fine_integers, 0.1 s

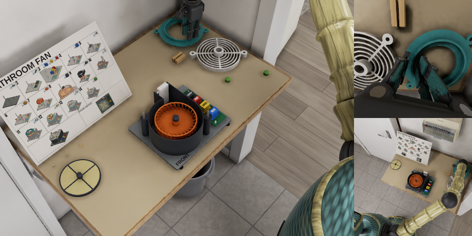R 801 -686 920, 1 1 -100, 87 -49 0, 23. Base. Camera 242 423 2008, 29 -52 -80, -87 -49 0
80133,-68551,91980,-27122,-15817,-154,2324,0,0,0

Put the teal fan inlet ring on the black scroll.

80201,-68496,91488,-27118,-15817,-157,2326,-2,4,0
